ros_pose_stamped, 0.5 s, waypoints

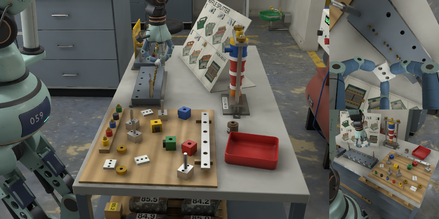R 348 365 114, 2 -1 -100, -58 82 -2, 34, tips 0 -27 133, 17 10 129, -24 15 133. Base. Camera 861 -841 634, -34 81 -48, 93 37 -3
pose: {position: {x: 0.3477, y: 0.3648, z: 0.1144}, orientation: {x: -0.304, y: 0.953, z: -0.008, w: 0.006}}
gripper: {position: 0.0344}
thumb: {thumb_x: 0.0000, thumb_y: -0.0270, thumb_z: 0.1329}
index: {index_x: 0.0172, index_y: 0.0105, index_z: 0.1293}
middle: {middle_x: -0.0239, middle_y: 0.0153, middle_z: 0.1327}
base: {forward: 0.0000, left: 0.0000, turn_left: 0.000}

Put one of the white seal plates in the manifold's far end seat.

pose: {position: {x: 0.2965, y: 0.4415, z: 0.0748}, orientation: {x: -0.384, y: 0.923, z: -0.008, w: 0.008}}
gripper: {position: 0.0197}
thumb: {thumb_x: 0.0000, thumb_y: -0.0191, thumb_z: 0.1289}
index: {index_x: 0.0159, index_y: 0.0098, index_z: 0.1288}
middle: {middle_x: -0.0168, middle_y: 0.0063, middle_z: 0.1277}
base: {forward: -0.0003, left: -0.0002, turn_left: 0.000}
